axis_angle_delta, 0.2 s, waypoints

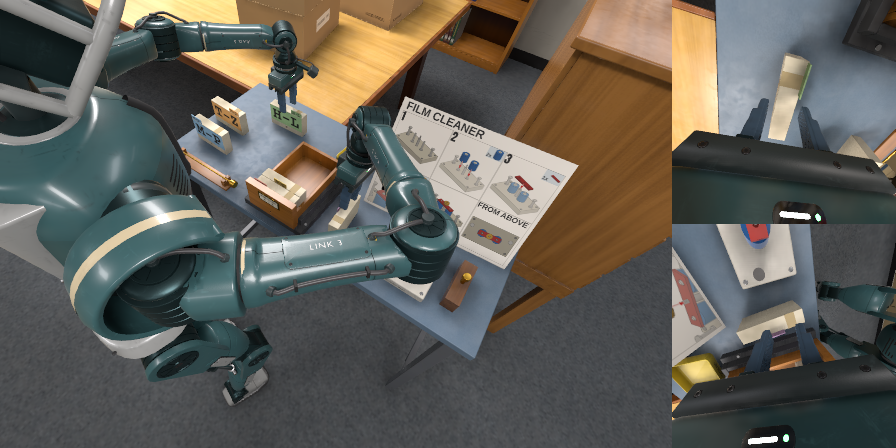R 446 -140 142, -17 -4 -98, -95 -26 17, 33. L 574 285 90, 0 -1 -100, -95 -30 0, 43. Base. Camera 74 -459 771, 40 38 -83, 76 -65 7

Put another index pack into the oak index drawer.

right position: 1.8 -5.2 -0.3; rotation: -0.05 -1.00 0.06 1.3
left position: 0.0 -0.1 -2.2; rotation: -0.02 -0.91 -0.42 0.1
base: 0.0 0.0 0.0
